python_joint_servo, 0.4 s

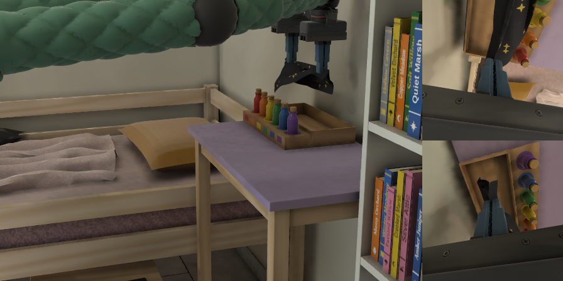R joints 96 10 -90 48 -87 94 -48, 1036 -25 973, 0 0 -100, -100 7 0, 2. L joints 96 20 -91 50 94 -94 -63, 1050 172 973, -1 0 -100, -100 7 1, 2. Torso joints 546. Base. Camera 194 -1469 1249, 33 90 -27, 94 -35 -1
right.servo_j([1.675, 0.181, -1.573, 0.841, -1.514, 1.641, -0.842])
right.gripper.move(0.002)
left.servo_j([1.679, 0.346, -1.586, 0.875, 1.632, -1.645, -1.108])
left.gripper.move(0.002)
torso.move(0.546)
base.move(0.000, 0.000, 0.000)

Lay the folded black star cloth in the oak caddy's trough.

right.servo_j([1.613, 0.167, -1.593, 0.802, -1.544, 1.570, -0.868])
right.gripper.move(0.000)
left.servo_j([1.626, 0.329, -1.624, 0.846, 1.621, -1.558, -1.130])
left.gripper.move(0.000)
torso.move(0.544)
